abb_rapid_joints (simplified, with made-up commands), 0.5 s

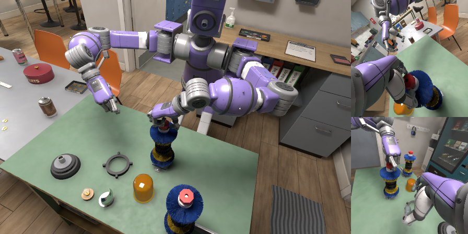R joints 123 64 -83 96 121 -68 -7, 500 -195 258, -28 28 -92, 71 71 0, 30, tips 16 16 107, 16 78 108, 6 44 75, -10 40 66. L joints 126 34 -86 95 112 -64 -25, 500 4 244, 0 1 -100, -11 99 1, 32, tips 16 -15 108, 16 -79 108, 6 -43 70, -10 -41 62. Torso joints 398. Base. Camera 948 197 776, -68 -23 -70, -39 92 8
T_ROB_R: MoveAbsJ [123.3,63.6,-83.0,95.7,121.0,-68.1,-7.4], v10, fine, tool0;
T_ROB_R: g_MoveTo 29.7;
T_ROB_R: Set_thumb [15.7,16.0,107.1];
T_ROB_R: Set_index [16.0,77.7,107.8];
T_ROB_R: Set_middle [6.3,43.7,74.6];
T_ROB_R: Set_ring [-9.9,40.5,65.6];
T_ROB_L: MoveAbsJ [126.5,34.5,-86.2,95.4,111.7,-63.7,-24.6], v10, fine, tool0;
T_ROB_L: g_MoveTo 31.5;
T_ROB_L: Set_thumb [16.2,-14.8,107.7];
T_ROB_L: Set_index [15.7,-79.2,108.2];
T_ROB_L: Set_middle [6.3,-43.5,70.1];
T_ROB_L: Set_ring [-10.4,-40.7,62.4];
Set_torso [397.9];
Set_base [0.0,0.0,0.0];

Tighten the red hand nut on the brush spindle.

T_ROB_R: g_MoveTo 29.8;
T_ROB_R: Set_thumb [15.6,16.5,106.4];
T_ROB_R: Set_ring [-9.9,40.5,65.7];
T_ROB_L: MoveAbsJ [139.0,34.5,-98.3,114.5,76.1,-63.5,56.7], v200, fine, tool0;
T_ROB_L: g_MoveTo 31.1;
T_ROB_L: Set_thumb [15.9,-15.1,107.8];
T_ROB_L: Set_index [15.4,-79.4,108.0];
T_ROB_L: Set_middle [6.3,-43.5,73.5];
T_ROB_L: Set_ring [-10.4,-40.7,65.4];
Set_base [0.0,0.1,0.0];
